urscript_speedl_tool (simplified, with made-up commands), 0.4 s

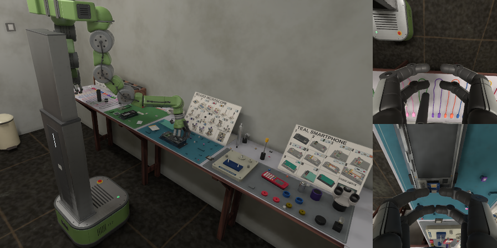R 34 765 1291, 23 95 -19, 65 0 76, 16, tips 18 -17 132, 18 15 131, -18 7 129, -18 -7 129. L -878 705 1856, 0 100 0, -78 0 63, 18, tips 19 17 131, 18 -17 131, -18 -17 131, -18 17 131. Base. Camera 807, 3 45 89, 100 -7 0

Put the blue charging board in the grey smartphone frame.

right: speedl(in_tool([0.003, -0.001, 0.009, 0.00, 0.00, 0.00]), a=5)
right: rq_move(253)
right: set_thumb([0.000, -0.002, 0.000])
right: set_index([0.000, 0.000, 0.000])
right: set_middle([0.000, 0.000, 0.000])
right: set_ring([0.000, 0.000, 0.000])
left: speedl(in_tool([0.000, 0.000, 0.000, 0.00, 0.00, 0.00]), a=5)
left: rq_move(219)
left: set_thumb([0.000, 0.000, 0.000])
left: set_index([0.000, 0.000, 0.000])
left: set_middle([0.000, 0.000, 0.000])
left: set_ring([0.000, 0.000, 0.000])
set_base([0.000, 0.000, 0.000])
